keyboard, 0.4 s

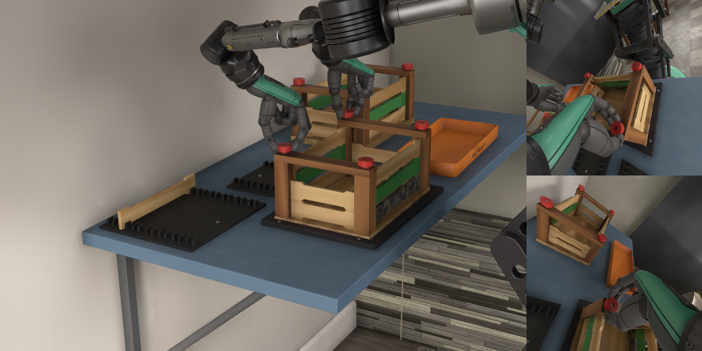R 158 509 1751, 1 100 0, 72 -1 69, 22, tips 15 27 125, 24 63 126, 6 63 126, -10 40 66, -21 39 60. L 24 510 1540, 0 100 1, -98 0 -21, 21, tips 15 -29 124, 23 -65 125, 6 -65 125, -10 -40 65, -21 -39 58. Base. Camera 667, -1 35 94, 100 3 0

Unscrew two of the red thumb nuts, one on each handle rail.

R> f1 q37 x18 thumb 2 21 -8 index -2 -10 -4 middle 0 -9 -5 ring 0 0 -4 little 1 0 -3 L> q37 x17 thumb 1 -8 -4 index 0 4 -2 middle 0 4 -2 ring 0 0 -3 little 0 0 -2
